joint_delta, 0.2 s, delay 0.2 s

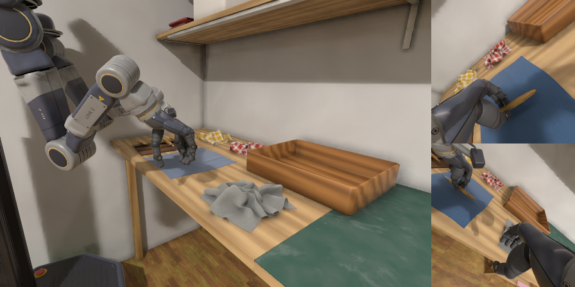R joints -14 17 61 119 16 -105 -49, 384 -341 869, 0 0 -100, 99 14 0, 44, tips 15 18 124, 21 76 125, 4 76 125, -12 77 122, -28 79 109. L joints -23 34 -30 73 -15 -84 58, 514 -74 798, 0 0 -100, -99 -14 0, 8, tips 15 -34 124, 24 -57 125, 6 -57 125, -10 -42 56, -22 -42 51. Torso joints 554. Base. Camera 226 -893 1070, 44 86 -27, 89 -46 1

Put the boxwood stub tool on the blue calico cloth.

R500500500500500500500499t500500500i500500500m500500500r500500500 L500493499484496521508492t502487496i498508497m500505498r500500500l500500500
